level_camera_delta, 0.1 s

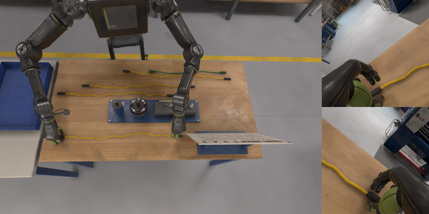R -506 1093 242, 1 100 0, 3 0 -100, 25, tips 15 27 124, 23 67 125, 6 67 125, -10 40 66, -21 39 59. L 133 1048 274, 1 100 -1, -3 1 100, 30, tips 15 -24 124, 24 -69 125, 6 -69 125, -10 -40 66, -22 -39 59. Base. Camera 1111, 5 93 37, 100 -6 0

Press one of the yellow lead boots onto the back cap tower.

R500505500500500500501t500499500i500500500m500500500r500500500l500500500 L500500500500500500499t500500500i500501500m500500500r500500500l500500500 B500500500
